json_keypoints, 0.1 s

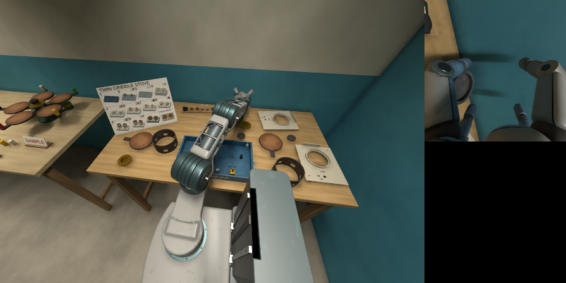R -145 -891 121, -8 -93 -35, -73 -18 66, 124, tips 0 -72 157, 72 0 157, 0 72 157, -72 0 157. Base. Head -83 49. Camera -51 85 714, 9 -65 -75, -99 -13 0
{"arm": {"points": [-135.6, -779.0, 162.8, -92.9, -877.6, 73.0, -197.9, -904.3, 168.5], "thumb": [0.0, -71.6, 157.2], "index": [71.9, 0.0, 157.4], "middle": [0.0, 71.9, 157.2], "ring": [-72.2, 0.0, 157.4]}, "base": [0.0, 0.0, 0.000], "head": [-1.440, 0.851]}

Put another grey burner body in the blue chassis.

{"arm": {"points": [-136.8, -782.5, 154.3, -94.4, -881.9, 65.0, -199.5, -907.6, 161.3], "thumb": [0.0, -71.8, 157.2], "index": [72.0, 0.0, 157.0], "middle": [0.0, 72.2, 157.2], "ring": [-72.5, 0.0, 157.4]}}
